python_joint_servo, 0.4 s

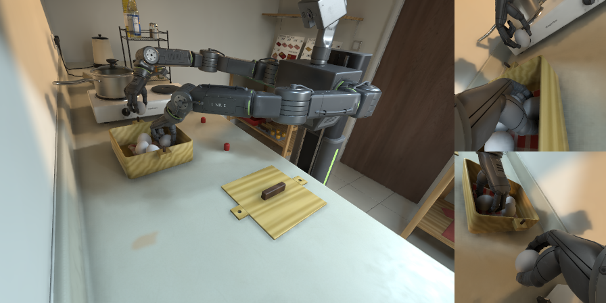R joints 97 44 -92 57 109 -62 -30, 669 -302 87, 0 -1 -100, 78 62 0, 37, tips 13 13 105, 20 62 105, 5 63 106, -8 34 51, -17 33 46. L joints 93 0 -98 49 103 -49 -9, 639 -109 29, 0 0 -100, -57 82 0, 35, tips 13 -12 105, 20 -61 105, 6 -60 105, -9 -36 47, -18 -35 43. Torso joints 658. Base. Camera 838 552 403, -49 -70 -52, -84 54 7
right.servo_j([1.697, 0.774, -1.605, 0.994, 1.911, -1.089, -0.515])
right.gripper.move(0.037)
right.move_thumb(0.013, 0.013, 0.105)
right.move_index(0.020, 0.062, 0.105)
right.move_middle(0.005, 0.063, 0.106)
right.move_ring(-0.008, 0.034, 0.051)
right.move_little(-0.017, 0.033, 0.046)
left.servo_j([1.630, -0.004, -1.708, 0.855, 1.798, -0.858, -0.152])
left.gripper.move(0.035)
left.move_thumb(0.013, -0.012, 0.105)
left.move_index(0.020, -0.061, 0.105)
left.move_middle(0.006, -0.060, 0.105)
left.move_ring(-0.009, -0.036, 0.047)
left.move_little(-0.018, -0.035, 0.043)
torso.move(0.658)
base.move(0.000, 0.000, 0.000)

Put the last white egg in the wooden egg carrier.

right.servo_j([1.791, 0.708, -1.635, 1.029, 1.899, -1.121, -0.387])
right.gripper.move(0.023)
right.move_thumb(0.014, 0.032, 0.101)
right.move_index(0.019, 0.052, 0.104)
right.move_middle(0.005, 0.052, 0.103)
right.move_ring(-0.008, 0.034, 0.049)
right.move_little(-0.018, 0.033, 0.044)
left.servo_j([1.628, -0.006, -1.709, 0.853, 1.798, -0.857, -0.152])
left.gripper.move(0.021)
left.move_thumb(0.014, -0.032, 0.101)
left.move_index(0.019, -0.050, 0.103)
left.move_middle(0.005, -0.051, 0.102)
left.move_ring(-0.009, -0.035, 0.047)
torso.move(0.660)
